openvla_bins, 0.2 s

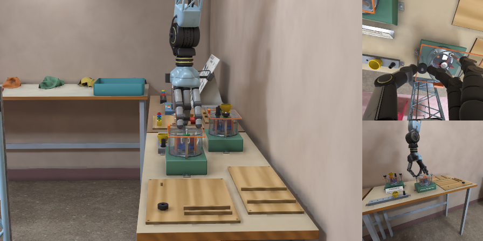R 11 -11 1742, 0 98 19, 17 19 -97, 22, tips 0 -25 175, 30 97 176, 0 21 177, -30 95 176. Camera 484, 0 -98 -20

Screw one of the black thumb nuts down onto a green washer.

128 122 127 128 126 128 38 128 127 128 128 128 128 128 130 128 128 128 128
